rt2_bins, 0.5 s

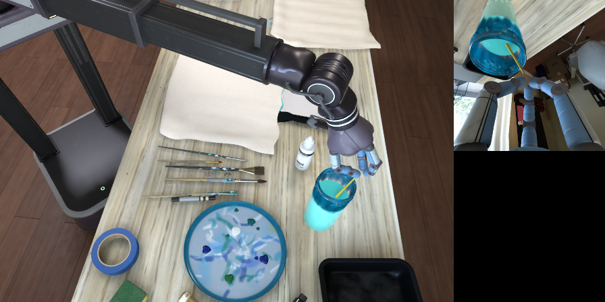R 1019 439 242, 46 23 -86, 31 86 40, 6, tips 0 -15 146, 8 4 147, -8 4 147. Camera 1132 -1 862, -45 32 -83, 61 79 -2

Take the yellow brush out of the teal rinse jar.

0 128 128 128 128 128 128 238 128 122 127 128 128 128 128 128 128
